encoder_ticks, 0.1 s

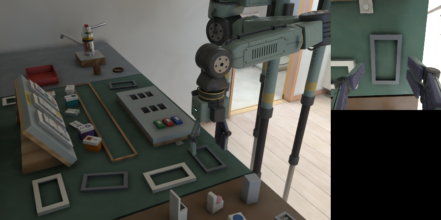R joints -105 102 93 108 -101 -84 -89, 528 373 48, 0 0 -100, -100 5 0, 76. Torso joints 615. Base. Camera 947 974 540, -38 -80 -47, -90 43 0
855,3210,3105,3271,901,1093,1037,76,615,0,0,2048

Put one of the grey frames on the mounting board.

858,3191,3125,3275,926,1107,1032,76,615,0,0,2048
